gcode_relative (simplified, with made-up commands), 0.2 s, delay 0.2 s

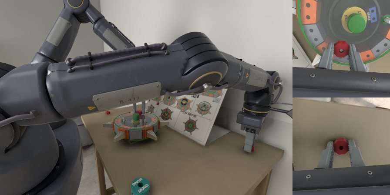R 689 -292 17, 0 0 -100, -96 -26 0, 26. L 434 50 88, 0 0 -100, -94 34 0, 26. Base. Camera 175 -487 300, 47 85 -24, 87 -49 -2

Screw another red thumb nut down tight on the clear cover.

T1 G91 G1 X0.0 Y0.0 Z0.0 A0.0 B0.0 C0.0 S0.4
T2 G91 G1 X0.0 Y0.0 Z0.0 A0.0 B0.0 C-25.7 S0.0
